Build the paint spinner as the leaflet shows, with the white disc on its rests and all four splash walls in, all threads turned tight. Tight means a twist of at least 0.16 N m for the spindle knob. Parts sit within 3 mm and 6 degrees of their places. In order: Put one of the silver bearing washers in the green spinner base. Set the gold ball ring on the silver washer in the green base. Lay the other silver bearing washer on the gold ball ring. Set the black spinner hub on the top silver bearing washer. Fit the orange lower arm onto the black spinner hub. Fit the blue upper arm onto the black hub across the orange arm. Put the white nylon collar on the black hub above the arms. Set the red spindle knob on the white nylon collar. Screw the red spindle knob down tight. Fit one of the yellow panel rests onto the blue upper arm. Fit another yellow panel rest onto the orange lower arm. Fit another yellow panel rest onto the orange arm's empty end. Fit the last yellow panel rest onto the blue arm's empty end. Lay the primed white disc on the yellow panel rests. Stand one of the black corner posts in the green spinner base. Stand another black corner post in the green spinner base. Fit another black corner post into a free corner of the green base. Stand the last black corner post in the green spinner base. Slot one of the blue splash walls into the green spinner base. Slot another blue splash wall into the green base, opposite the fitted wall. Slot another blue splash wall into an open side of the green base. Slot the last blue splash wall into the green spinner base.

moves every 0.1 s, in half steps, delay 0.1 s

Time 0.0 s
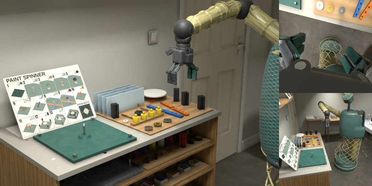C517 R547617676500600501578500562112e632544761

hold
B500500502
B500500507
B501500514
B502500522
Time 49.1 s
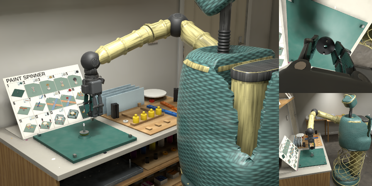C517 R446650673501600500564500423051e547562734

R487512494498510502500
hold
hold
hold
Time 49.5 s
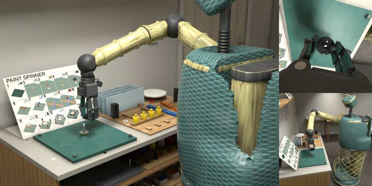C517 R443653672500600500559500419051e543563731

R498500500
hold
R500500500
R502500500
hold
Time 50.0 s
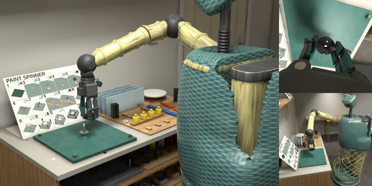C517 R443653672500600500559500419051e543563731

hold
hold
R482504486502500500500
R467510474
R467516474
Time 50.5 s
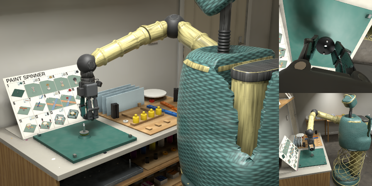C517 R442653671500600500559500419051e541563730

R478518485500502502500
R491518493
R498518496500500502500
R498520498
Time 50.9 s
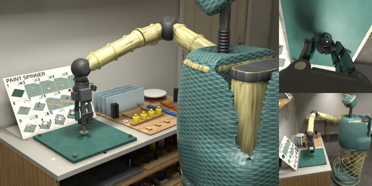C517 R437657667500600501558501419051e536566727

R500520498
R502516500
R500510502
R500506500
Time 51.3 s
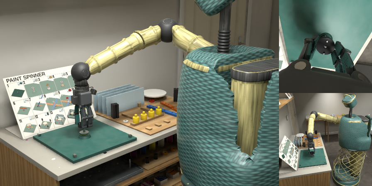C517 R436661667500600501559501419051e535568727

R500502500
hold
hold
hold
hold
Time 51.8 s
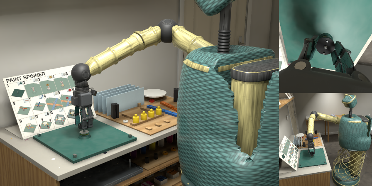C517 R436662667499600501559501419051e535568727

R500518500
R500536500
R500534500
R500518500
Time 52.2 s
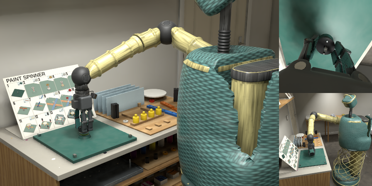C517 R436667667500600501559501419051e534570727

R500506500
R500502500
R500502500
hold
R500502500500500500522
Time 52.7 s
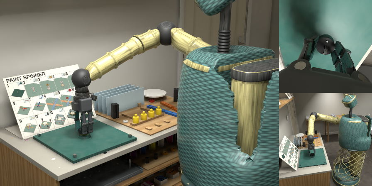C517 R436668667499600501559501419051e533571727

hold
hold
hold
hold
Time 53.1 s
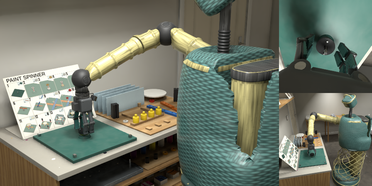C517 R436668667499600501559501419073e533571727

hold
R500484500
R500464500
R500448500
R504444503500498500466
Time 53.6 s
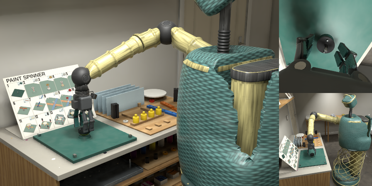C517 R436665667499600501559501419073e534569727

R523452521500494500500
R546466545500486498500
R571480570500474498500
R585492586500466500500
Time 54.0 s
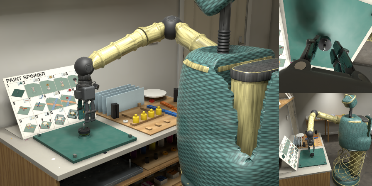C517 R441655672500600501563501422040e541564731

R592502593500464500500
R594506593500464498500
R594508593500462498500
R594510595500462498500
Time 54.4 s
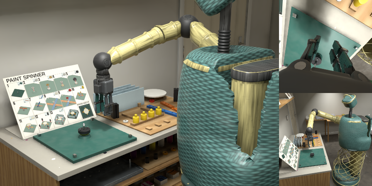C517 R460654691499600501581501441039e564565745

R596510595500462498500
R597510597500462498500
R594508595500462498500
R592508593500462500500e620528528
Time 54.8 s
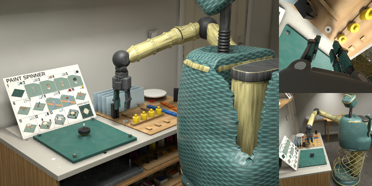C517 R481656712499600500594501466039e590569755

R592510593502462500500e620530522
R594510593502462498500e615528514
R594508593500462498500
R592508593500464498500
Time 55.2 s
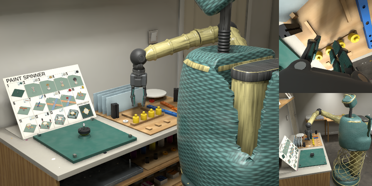C517 R501658732499600500600501494039e616575760

R592510595502464498500
R592508593502462500500
R592510593500462500500e603532487
R590514590500464498500
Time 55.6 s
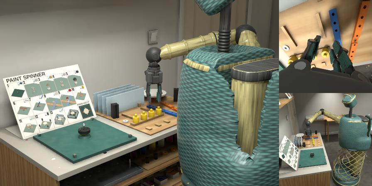C517 R521660752499600500597501522039e640580759

R578518579502468498500
R562520565502474500500
R542522543502482500500
R523522523502488498500
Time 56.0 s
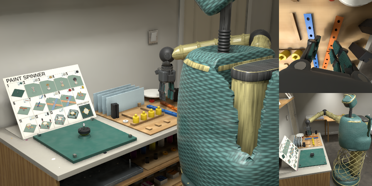C517 R539663770499600500589501545039e657586756

R509514511
hold
R500498498500500500500
hold
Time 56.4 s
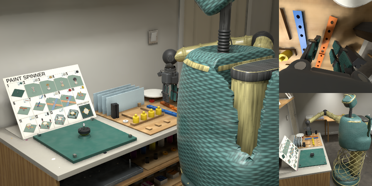C517 R542667773500600500587500550039e659587755

hold
hold
hold
hold
R498518500
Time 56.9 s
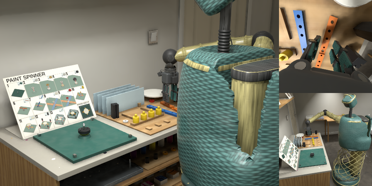C517 R542667773500600500587500550039e659587755

R498538500
R500538500
R500528498
R500518498
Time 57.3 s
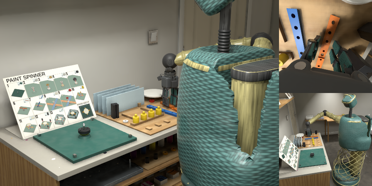C517 R542673773500600500587500550039e658589756

R500512498
R500506500
hold
R500500498500500500474
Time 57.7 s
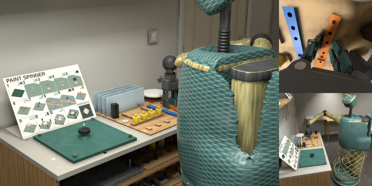C517 R542676773500600500587500550039e658590756

R498500498
hold
hold
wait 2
R500488498
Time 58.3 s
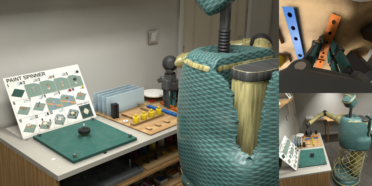C517 R542676773500600500587500550023e658590756

R500474498500502500500e506498497
R496458497500506500500e506492497
R489446489500512500500e498484498
R468434472500520500500
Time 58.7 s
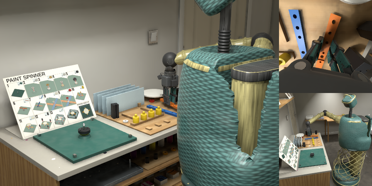C517 R541669773500600500588500547023e659589756

R448432452500528498500
R425442433500532498500
R411458418500534500500
R404474411500534500500e403470514
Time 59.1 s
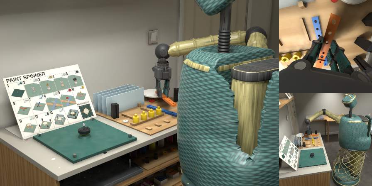C517 R529657761500600500596500527023e650582757

R400484409500536500500e395474513
R398492408498536500500e388474508
R398490408498534500500e385472502
R398490408500534500500e383474496
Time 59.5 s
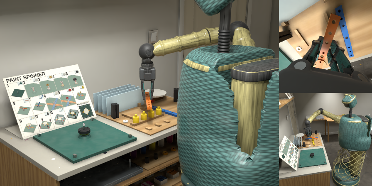C517 R508654742501600500600499501023e628575759

R398490410500536502500e382474490
R400492409500536502500e383476484
R400490407498534502500e382478478
R400490407498534500500e380480470
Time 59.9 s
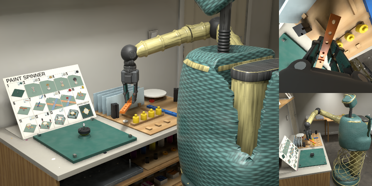C517 R486652722501600501597500474023e601569757

R400490409500536500500e381480464
R400490409500536502500
R398490410500534502500
R400492409500534502500
